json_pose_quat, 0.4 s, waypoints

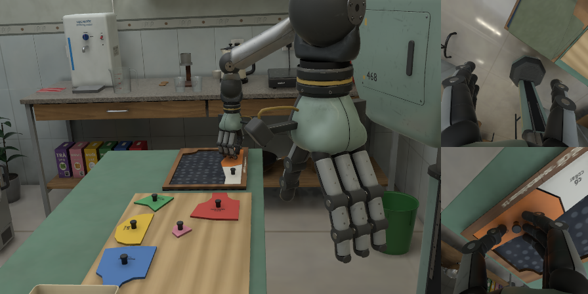R 242 -711 32, 1 2 -100, 78 63 1, 27, tips 0 -23 145, 23 21 147, 0 21 146, -23 21 147. L 422 296 315, 0 0 -100, 14 -99 0, 126, tips 0 76 145, 23 -74 147, 0 -74 147, -23 -74 147. Base. Camera 650 735 570, -23 -92 -33, -97 26 -4
{"right": {"position": [0.242, -0.711, 0.032], "rotation": [0.000, -0.432, -0.902, -0.008], "gripper": 0.027, "thumb": [0.000, -0.023, 0.145], "index": [0.023, 0.021, 0.147], "middle": [0.000, 0.021, 0.146], "ring": [-0.023, 0.021, 0.147]}, "left": {"position": [0.422, 0.296, 0.315], "rotation": [0.002, -0.998, -0.070, -0.001], "gripper": 0.126, "thumb": [0.000, 0.076, 0.145], "index": [0.023, -0.074, 0.147], "middle": [0.000, -0.074, 0.147], "ring": [-0.023, -0.074, 0.147]}, "base": [0.000, 0.000, 0.000]}

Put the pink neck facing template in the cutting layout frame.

{"right": {"position": [0.252, -0.697, 0.071], "gripper": 0.033, "thumb": [0.000, -0.026, 0.145], "index": [0.023, 0.024, 0.147], "middle": [0.000, 0.024, 0.146], "ring": [-0.023, 0.024, 0.147]}, "left": {"rotation": [0.001, -0.998, -0.070, -0.001]}}
